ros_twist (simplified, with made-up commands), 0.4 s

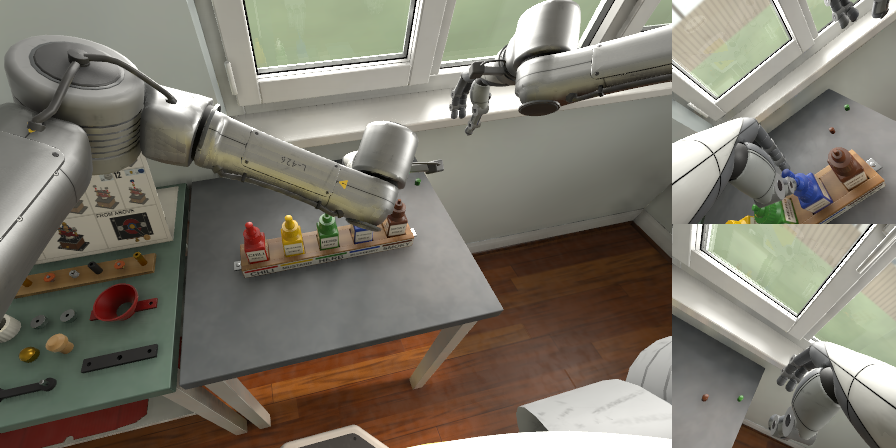R 658 -419 251, 0 0 -100, 99 -11 0, 41, tips 14 22 134, 26 79 135, 7 80 135, -11 43 71. L 572 -184 158, 0 0 -100, -100 0 0, 2, tips 17 -38 134, 17 -63 135, 7 -49 67, -11 -47 60. Base. Head -13 51. Camera 130 -21 656, 61 -14 -78, -23 -97 0

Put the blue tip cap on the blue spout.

right_twist: {linear: {x: 0.000, y: -0.001, z: 0.000}, angular: {x: 0.00, y: 0.00, z: 0.00}}
right_gripper: {position: 0.041}
right_thumb: {thumb_x: 0.000, thumb_y: 0.000, thumb_z: 0.000}
right_index: {index_x: 0.000, index_y: 0.000, index_z: 0.000}
right_middle: {middle_x: 0.000, middle_y: 0.000, middle_z: 0.000}
right_ring: {ring_x: 0.000, ring_y: 0.000, ring_z: 0.000}
left_twist: {linear: {x: -0.001, y: 0.003, z: -0.030}, angular: {x: 0.00, y: 0.00, z: 0.00}}
left_gripper: {position: 0.000}
left_thumb: {thumb_x: 0.000, thumb_y: 0.000, thumb_z: 0.000}
left_index: {index_x: 0.000, index_y: 0.000, index_z: 0.000}
left_middle: {middle_x: 0.000, middle_y: 0.000, middle_z: 0.000}
left_ring: {ring_x: 0.000, ring_y: 0.000, ring_z: 0.000}
cmd_vel: {linear: {x: 0.000, y: 0.000}, angular: {z: 0.000}}
head: {pan: 0.00, tilt: 0.00}
